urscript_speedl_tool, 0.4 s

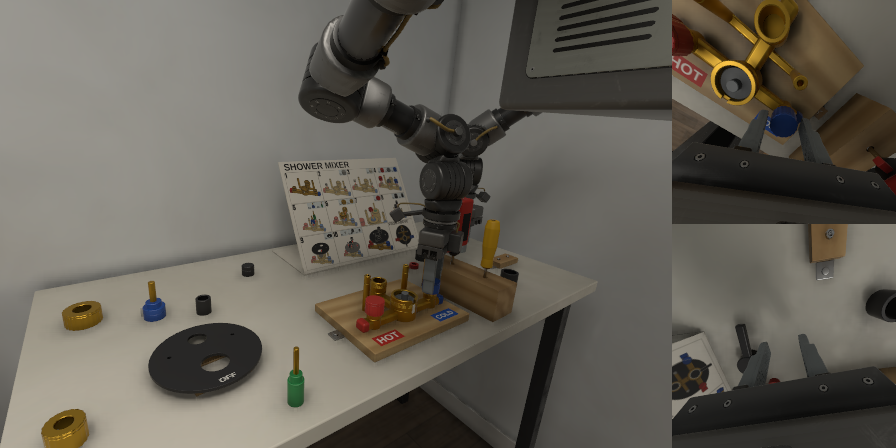R 344 329 940, 0 100 0, 64 0 -77, 40. L 209 315 667, 0 100 0, 50 0 87, 44. Base. Camera 386, 1 29 96, 100 -4 0

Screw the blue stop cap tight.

speedl(in_tool([0.000, 0.000, 0.000, 0.00, 0.00, 0.00]), a=5) # right
rq_move(162) # right
speedl(in_tool([0.000, 0.000, 0.001, 0.00, 0.00, -1.99]), a=5) # left
rq_move(154) # left
set_base([0.000, 0.000, 0.000])
